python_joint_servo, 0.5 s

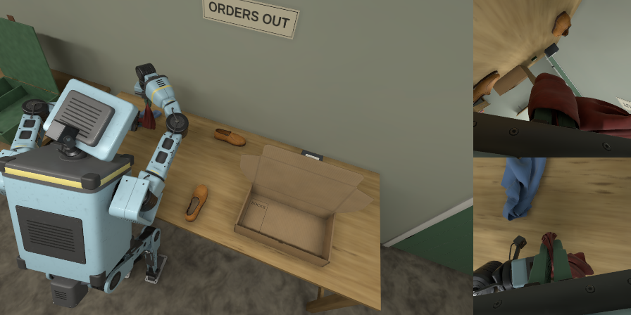R joints 136 12 -76 62 100 -100 48, 608 -43 240, 3 21 -98, 10 -97 -20, 6. L joints 130 31 -107 101 10 15 -152, 535 -73 163, 10 -97 -21, 64 -10 76, 4. Torso joints 320. Base. Camera -269 -641 1071, 60 6 -79, 19 -98 6
right.servo_j([2.372, 0.210, -1.332, 1.074, 1.743, -1.739, 0.829])
right.gripper.move(0.006)
left.servo_j([2.265, 0.536, -1.866, 1.762, 0.180, 0.258, -2.648])
left.gripper.move(0.004)
torso.move(0.320)
base.move(0.000, 0.000, 0.000)

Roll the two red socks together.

right.servo_j([2.356, 0.241, -1.306, 1.114, 1.764, -1.723, 0.839])
right.gripper.move(0.002)
left.servo_j([2.272, 0.541, -1.828, 1.772, -0.131, 0.240, -2.641])
left.gripper.move(0.000)
